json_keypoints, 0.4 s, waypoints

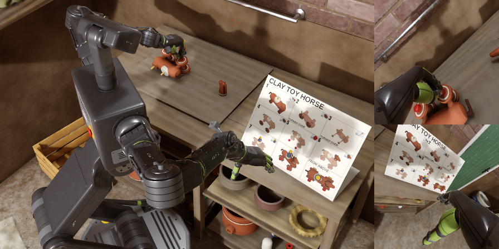R 351 -349 197, 0 0 -100, 100 0 0, 96, tips 15 -12 123, 21 106 124, 4 106 125, -13 107 122, -28 104 102. L 447 432 122, 27 9 -96, -92 -27 -29, 0, tips 15 -42 124, 23 -51 125, 6 -48 124, -10 -41 61, -21 -40 55. Base. Camera -204 -1163 1359, 28 66 -70, 91 -41 -3
{"right": {"points": [350.8, -349.5, 317.2, 293.0, -349.0, 197.1, 409.0, -349.1, 197.3], "thumb": [15.0, -12.0, 123.1], "index": [21.1, 105.6, 124.2], "middle": [4.0, 106.3, 125.3], "ring": [-12.5, 106.7, 121.6], "little": [-28.1, 104.4, 102.2]}, "left": {"points": [414.4, 420.3, 236.6, 438.0, 429.0, 118.9, 456.4, 434.3, 124.6], "thumb": [15.2, -41.8, 123.9], "index": [23.3, -50.8, 124.8], "middle": [6.0, -48.2, 123.9], "ring": [-9.7, -41.0, 60.6], "little": [-21.4, -39.5, 55.1]}, "base": [0.0, 0.0, 0.000]}

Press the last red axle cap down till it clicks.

{"right": {"points": [353.0, -348.2, 316.9, 295.1, -347.9, 196.9, 411.1, -348.0, 197.0]}, "left": {"points": [412.9, 421.4, 237.8, 434.7, 429.2, 119.6, 453.1, 434.7, 125.1], "thumb": [16.1, -48.6, 121.7], "index": [22.6, -49.0, 124.0], "middle": [5.8, -45.5, 123.3], "ring": [-9.8, -41.1, 60.4], "little": [-21.1, -39.5, 55.0]}, "base": [0.1, -0.1, 0.000]}
